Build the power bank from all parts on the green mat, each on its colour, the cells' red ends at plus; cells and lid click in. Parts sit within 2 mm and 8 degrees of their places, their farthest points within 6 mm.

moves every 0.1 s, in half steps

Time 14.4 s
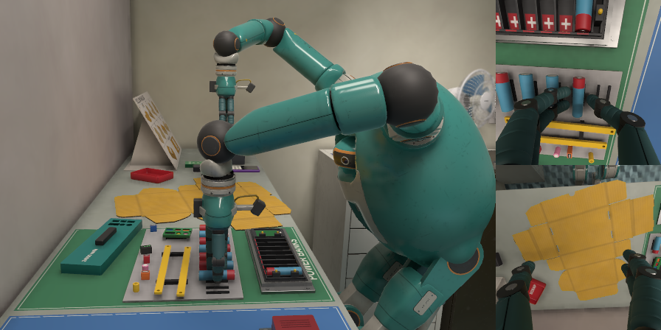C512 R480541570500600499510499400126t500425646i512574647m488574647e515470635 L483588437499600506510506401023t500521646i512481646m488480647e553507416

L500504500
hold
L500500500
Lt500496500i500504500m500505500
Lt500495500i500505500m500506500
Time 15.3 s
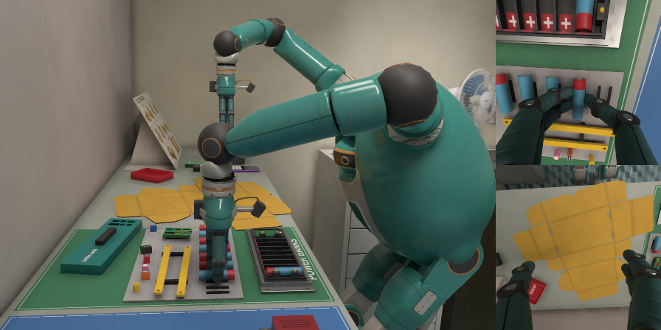C512 R480541570500600499510499400126t500425646i512574647m488574647e515470635 L483588437499600506509506401015t500517646i512485647m488485647e552507416

Lt500493497i500505498m500506498
Lt500491496i500507497m500508497
L500498500
L500490500
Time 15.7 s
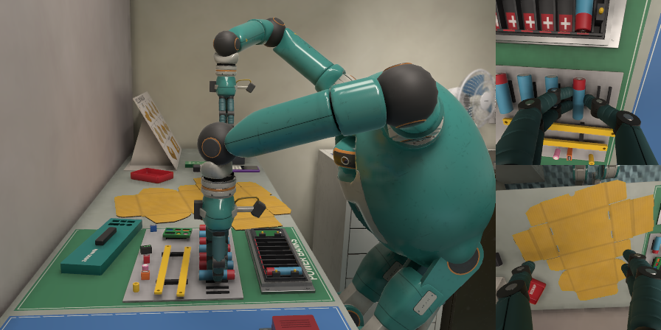C512 R480541570500600499510499400126t500425646i512574647m488574647e515470635 L483588437500600506510506401013t500515645i512485646m488486647e552507416

L500482500500502500500
L504472501501514501500
L510466504503530500500
L518470504504556499500
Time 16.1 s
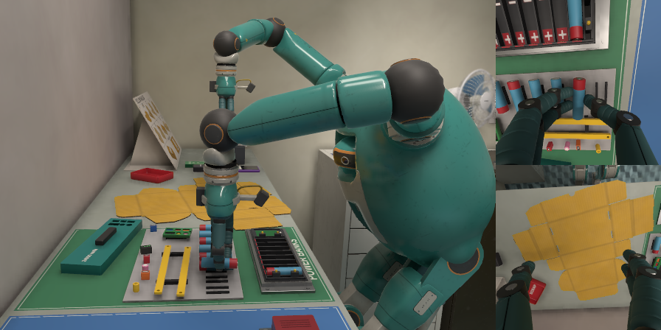C512 R480541570500600499510499400126t500425646i512574647m488574647e515470635 L484581438500600507492507401013t500515645i512485646m488486647e554506415

L525480506509580497500
L528488509510592496500e507494499
L530496510509594494500e501492501
L530498510506594494500
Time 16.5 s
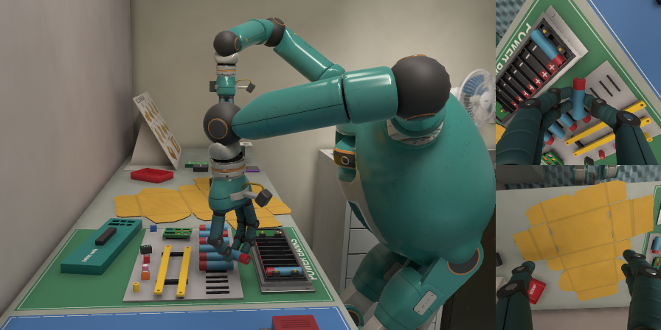C512 R480541570500600499510499400126t500425646i512574647m488574647e515470635 L491579440509599510431514429013t500515645i512485646m488486647e556504415

L530500510506592494500
L528500509506592492500
L530502510503592492500
L528500512502594490500
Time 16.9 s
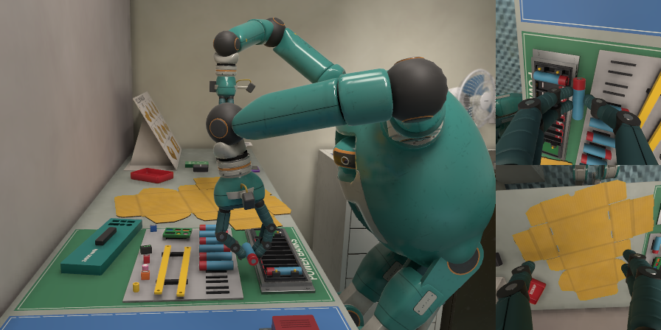C512 R480541570500600499510499400126t500425646i512574647m488574647e515470635 L498579442519598502402520491013t500515645i512485646m488486647e555505415

L531500512499594490500
L531500512497592491500
L531500512497592491500e501492501
L531500512497592491500e506488500
